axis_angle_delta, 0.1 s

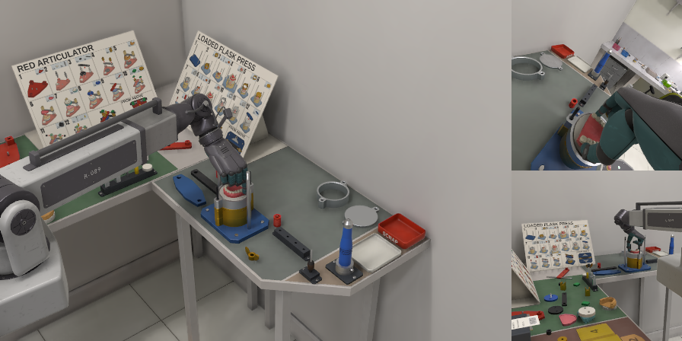R 648 54 958, 13 1 -99, 11 -99 0, 28, tips 14 12 122, 15 78 123, 7 33 70, -8 29 65, -17 31 57. Base. Camera -122 -1188 2029, 45 68 -57, 83 -56 -1

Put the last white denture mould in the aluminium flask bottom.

position: 0.0 0.0 -0.1; rotation: 0.41 0.84 0.36 0.1; gripper: 1.3; thumb: 0.0 0.8 -0.2; index: 0.1 -1.1 -0.2; middle: 0.0 0.0 0.0; ring: 0.0 0.0 -0.1; little: 0.1 0.0 0.1
base: 0.0 0.0 0.0
